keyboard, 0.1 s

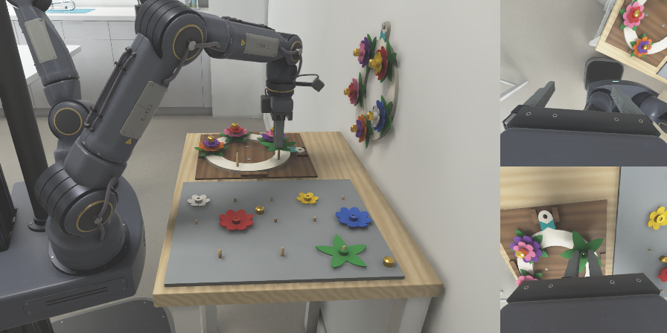R 74 397 897, 0 100 0, 6 0 -100, 16. L -262 222 1137, 0 100 0, 37 0 -93, 110. Base. Camera 473, 1 47 89, 100 -1 0

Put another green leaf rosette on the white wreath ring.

R> d2 f1 w6 x1
